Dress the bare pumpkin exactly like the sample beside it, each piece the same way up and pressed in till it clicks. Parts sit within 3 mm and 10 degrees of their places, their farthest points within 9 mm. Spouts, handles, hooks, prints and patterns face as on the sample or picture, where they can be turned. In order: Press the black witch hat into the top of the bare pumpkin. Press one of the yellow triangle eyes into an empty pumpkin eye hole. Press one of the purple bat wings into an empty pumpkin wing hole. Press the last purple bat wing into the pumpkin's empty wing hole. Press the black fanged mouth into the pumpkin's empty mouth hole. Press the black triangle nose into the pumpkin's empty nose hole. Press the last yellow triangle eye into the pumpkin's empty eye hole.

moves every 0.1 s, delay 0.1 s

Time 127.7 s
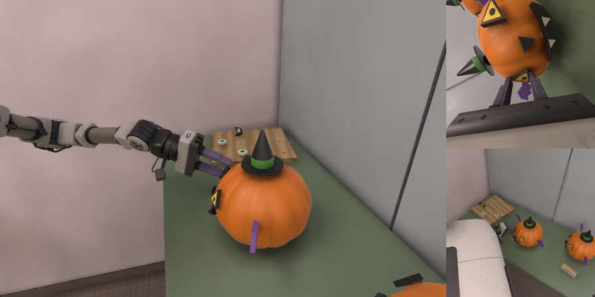C527 R499591390590535476471592526035e362578441

hold
hold
hold
R502502499
R500500501500500500513
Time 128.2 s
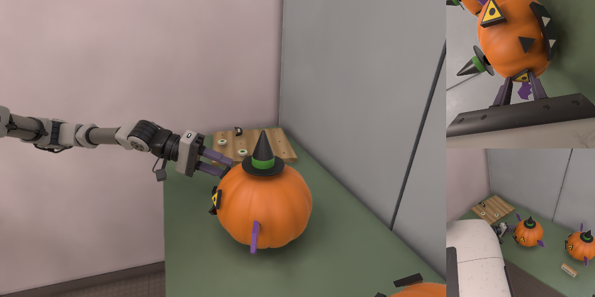C527 R499591390590535476471592526035e363579440

R499500501
hold
hold
R500499500
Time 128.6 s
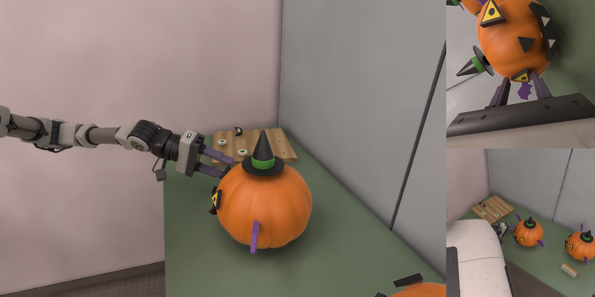C527 R499591390590535476471592526048e362579440

hold
hold
hold
R493496506
R486491513500500500522
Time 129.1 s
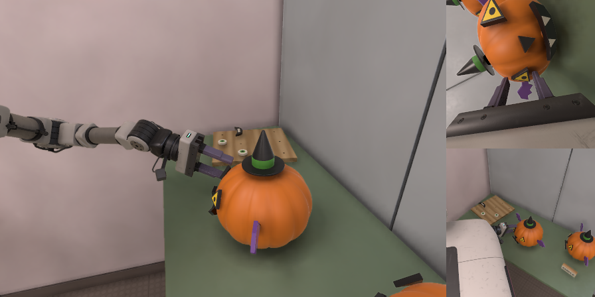C527 R499591390590535476471592526048e362578441

R477482520
R473475523500501501540
R471470524500501501540
R473470522500500500540
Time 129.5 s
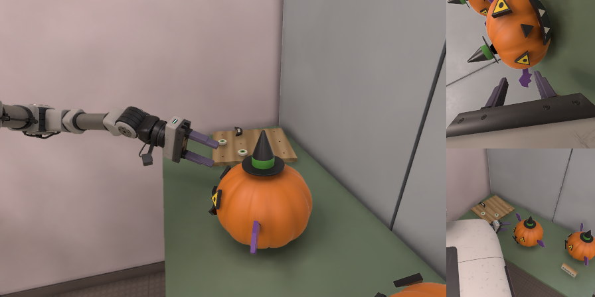C527 R488580400590535475471592526069e349563447

R479476517500500500540
R487484511
R494492506
R498497502
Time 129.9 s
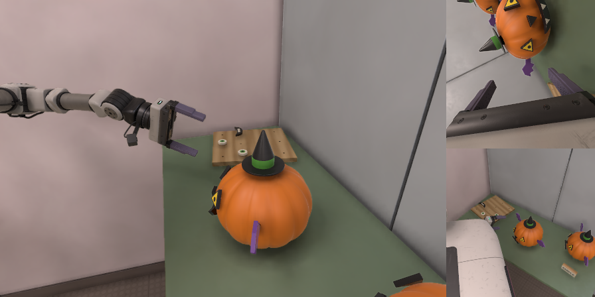C527 R482573405590535475471592526109e342552448

hold
hold
hold
hold
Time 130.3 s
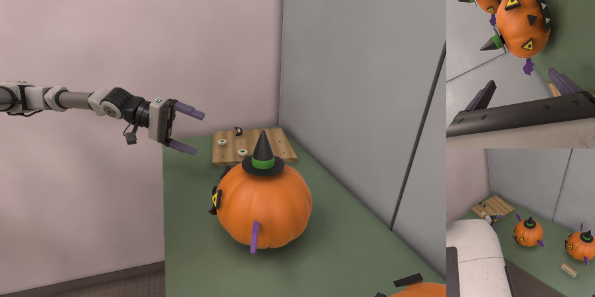C527 R481573405590535475471592526109e341550448

hold
hold
hold
hold
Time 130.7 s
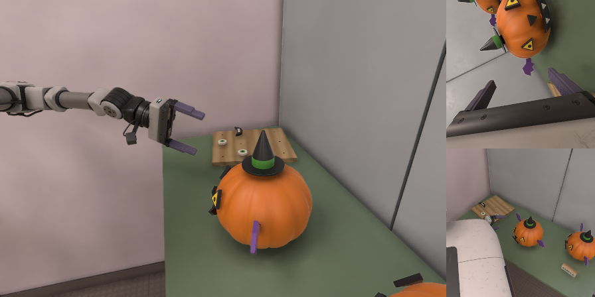C527 R481573405590535475471592526109e341550448

done
